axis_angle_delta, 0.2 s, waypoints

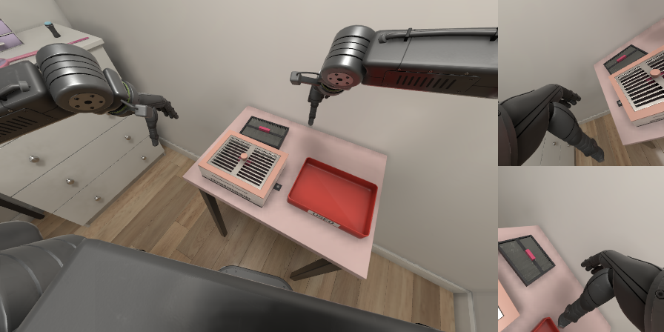R 565 -61 1007, 0 0 -100, 100 0 0, 81, tips 13 -10 103, 18 89 104, 3 90 105, -11 90 102, -24 88 86. L 410 299 1008, 0 0 -100, -100 0 0, 81, tips 13 10 103, 18 -89 104, 3 -90 105, -11 -90 102, -24 -88 86. Base. Camera 124 17 1326, 56 13 -82, 22 -98 0

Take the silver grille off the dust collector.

right position: 0.0 -0.3 0.0; rotation: 0.93 0.34 -0.15 0.1
left position: 0.0 -0.3 0.1; rotation: 0.94 0.34 -0.06 0.1
base: 0.0 1.0 -0.6
